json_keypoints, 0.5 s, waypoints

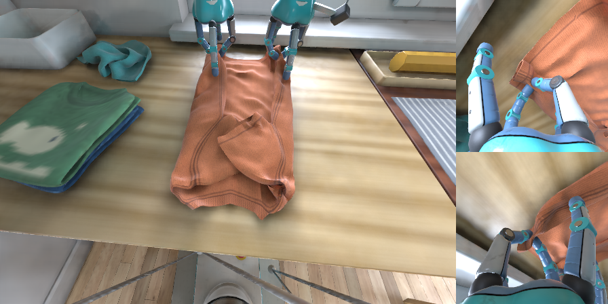R 568 -122 38, 4 8 -100, -9 99 8, 0, tips 0 -8 120, 76 0 122, 0 4 118, -75 0 122. L 587 28 36, 7 -5 -100, -4 -100 5, 0, tips 0 8 120, 78 0 121, 0 -5 119, -76 0 122. Base. Head 0 56. Camera 149 0 240, 56 0 -83, 0 -100 0
{"right": {"points": [562.9, -131.7, 157.5, 568.6, -131.9, 37.2, 566.7, -112.1, 38.8], "thumb": [0.0, -7.6, 120.4], "index": [75.5, 0.0, 122.1], "middle": [0.0, 4.3, 118.3], "ring": [-75.1, 0.0, 121.5]}, "left": {"points": [578.4, 33.7, 156.0, 586.8, 17.9, 36.9, 587.5, 37.9, 36.0], "thumb": [0.0, 8.1, 120.5], "index": [77.9, 0.0, 121.2], "middle": [0.0, -4.9, 118.6], "ring": [-75.7, 0.0, 122.0]}, "base": [0.0, 0.0, 0.000], "head": [0.002, 0.979]}

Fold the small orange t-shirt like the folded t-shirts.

{"right": {"points": [565.7, -122.7, 149.0, 572.9, -114.8, 29.0, 568.3, -95.0, 31.8], "thumb": [0.0, 16.0, 100.6], "index": [75.8, 0.0, 121.9], "middle": [0.0, -25.6, 89.2], "ring": [-76.0, 0.0, 121.4]}, "left": {"points": [577.7, 42.8, 151.9, 587.4, 17.9, 34.5, 585.8, 37.6, 31.8], "thumb": [0.0, -16.0, 100.5], "index": [77.5, 0.0, 121.4], "middle": [0.0, 25.1, 88.6], "ring": [-75.5, 0.0, 122.1]}}
